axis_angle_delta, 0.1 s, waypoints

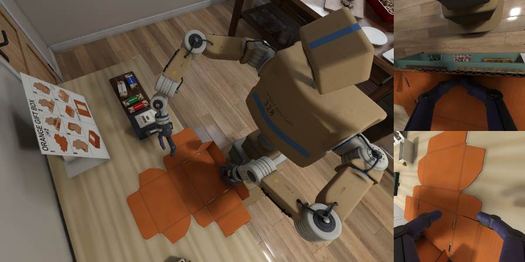R 549 -161 939, 18 57 -80, 15 -82 -55, 61, tips 0 -39 138, 0 38 139. L 372 51 881, 10 -27 -96, 2 96 -27, 3, tips 0 10 146, 0 -10 146. Base. Camera 649 171 1781, -28 -38 -88, -86 51 6

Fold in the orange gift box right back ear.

right position: 0.1 0.5 -4.3; rotation: -0.09 -0.79 -0.60 0.5; gripper: 6.1; thumb: 0.0 0.1 -0.1; index: 0.0 -0.1 -0.1
left position: 0.0 0.0 -0.6; rotation: 0.98 -0.17 -0.13 0.6; gripper: 0.4; thumb: 0.0 0.1 0.1; index: 0.0 0.0 0.0
base: 0.0 0.0 0.0
